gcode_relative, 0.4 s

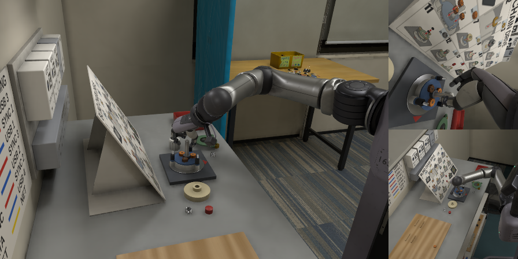R 418 -435 99, -32 -30 -90, 67 -74 0, 15, tips 13 20 104, 13 59 105, 5 37 62, -8 34 56. Base. Camera 872 263 546, -51 -74 -43, -83 56 4

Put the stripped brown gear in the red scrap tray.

G91 G1 X-0.3 Y0.2 Z-12.8 A0.0 B0.0 C0.0 S15.7
